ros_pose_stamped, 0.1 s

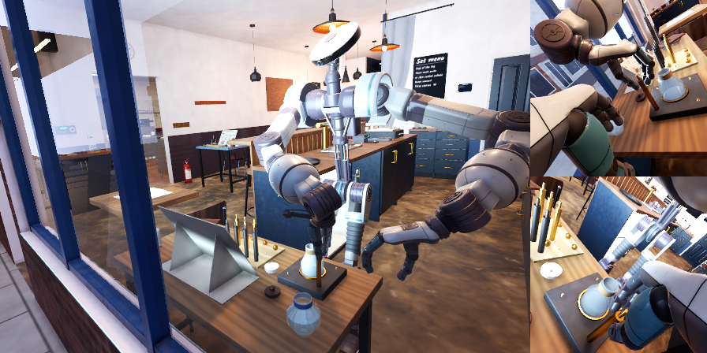R 566 221 881, -5 -1 -100, -90 -44 5, 17, tips 21 40 153, 34 77 154, 9 77 154. L 568 433 892, 13 -23 -96, -47 84 -26, 68, tips 21 -14 153, 34 -102 155, 9 -102 154. Base. Camera 1310 658 1338, -73 -65 -22, -65 76 -6
right_pose: {position: {x: 0.5663, y: 0.2206, z: 0.8809}, orientation: {x: 0.847, y: -0.531, z: -0.020, w: 0.017}}
right_gripper: {position: 0.0166}
right_thumb: {thumb_x: 0.0215, thumb_y: 0.0399, thumb_z: 0.1534}
right_index: {index_x: 0.0339, index_y: 0.0772, index_z: 0.1544}
right_middle: {middle_x: 0.0088, middle_y: 0.0766, middle_z: 0.1544}
left_pose: {position: {x: 0.5683, y: 0.4329, z: 0.8917}, orientation: {x: -0.251, y: 0.959, z: -0.130, w: 0.032}}
left_gripper: {position: 0.0677}
left_thumb: {thumb_x: 0.0213, thumb_y: -0.0140, thumb_z: 0.1532}
left_index: {index_x: 0.0337, index_y: -0.1020, index_z: 0.1546}
left_middle: {middle_x: 0.0087, middle_y: -0.1022, middle_z: 0.1545}
base: {forward: 0.0000, left: 0.0000, turn_left: 0.000}

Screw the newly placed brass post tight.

right_pose: {position: {x: 0.5681, y: 0.2189, z: 0.8810}, orientation: {x: 0.851, y: -0.525, z: -0.011, w: 0.022}}
right_gripper: {position: 0.0081}
right_thumb: {thumb_x: 0.0215, thumb_y: 0.0449, thumb_z: 0.1534}
right_index: {index_x: 0.0339, index_y: 0.0722, index_z: 0.1544}
right_middle: {middle_x: 0.0088, middle_y: 0.0716, middle_z: 0.1544}
left_pose: {position: {x: 0.5688, y: 0.4318, z: 0.8919}, orientation: {x: -0.251, y: 0.959, z: -0.129, w: 0.032}}
left_gripper: {position: 0.0679}
left_thumb: {thumb_x: 0.0213, thumb_y: -0.0141, thumb_z: 0.1533}
left_index: {index_x: 0.0336, index_y: -0.1022, index_z: 0.1546}
base: {forward: -0.0001, left: 0.0001, turn_left: 0.000}
